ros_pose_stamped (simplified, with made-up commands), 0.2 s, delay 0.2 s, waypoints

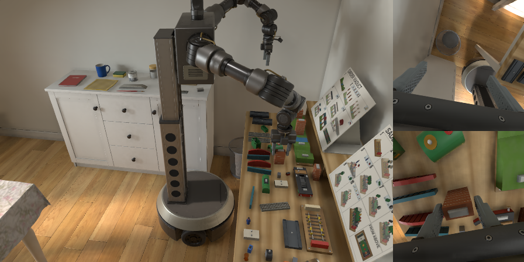R 458 -328 865, 0 0 -100, 100 -5 0, 56. L 482 440 1059, 0 0 -100, 0 -100 0, 110. Base. Camera 137 -1453 1716, -6 84 -54, 100 6 -3
right_pose: {position: {x: 0.4579, y: -0.3284, z: 0.8646}, orientation: {x: -0.724, y: -0.690, z: 0.001, w: 0.002}}
right_gripper: {position: 0.0561}
left_pose: {position: {x: 0.4820, y: 0.4398, z: 1.0595}, orientation: {x: 1.000, y: 0.000, z: 0.000, w: 0.000}}
left_gripper: {position: 0.1100}
base: {forward: 0.0000, left: 0.0000, turn_left: 0.000}

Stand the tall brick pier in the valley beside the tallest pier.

right_pose: {position: {x: 0.4575, y: -0.3286, z: 0.8647}, orientation: {x: -0.725, y: -0.689, z: 0.000, w: 0.002}}
right_gripper: {position: 0.0161}
left_pose: {position: {x: 0.4816, y: 0.4398, z: 1.0596}, orientation: {x: 1.000, y: 0.000, z: 0.000, w: 0.000}}
base: {forward: 0.0000, left: 0.0000, turn_left: -0.001}
